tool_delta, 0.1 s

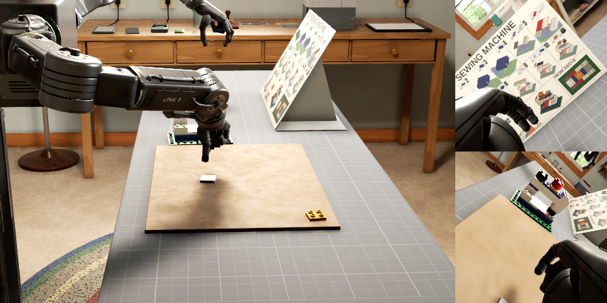R -42 510 1452, 0 100 4, 10 -4 99, 30, tips 13 10 91, 13 68 91, 5 37 63, -9 33 56, -18 33 50. L -33 362 2009, 0 100 0, -100 0 -6, 44, tips 13 -11 104, 20 -67 105, 5 -67 105, -9 -34 55, -18 -32 50. Base. Camera 565, 0 32 95, 100 0 0

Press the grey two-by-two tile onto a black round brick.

R497484513501500501501t500500500i500501500m500500501r500500500l500500500 L500500500500500500501t500500500i500500500m500500500r500500500l500500499
